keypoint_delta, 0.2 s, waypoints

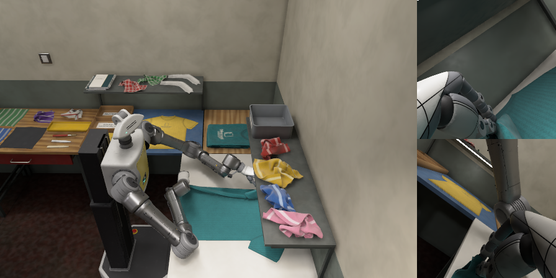R -159 1425 1426, 0 91 42, 1 -42 91, 0, tips 17 41 135, 23 56 136, 5 54 136, -11 52 132. L 305 1383 1351, 44 88 -16, -83 47 30, 0, tips 18 -46 135, 24 -58 136, 6 -54 134, -11 -52 132. Base. Camera 1485, 0 61 80, 100 0 0

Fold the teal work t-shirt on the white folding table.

R500504492t504534484i498481491m501488493r500500500 L504507485486506505495504502t504467483i497521490m500508495r500500500 B500500500
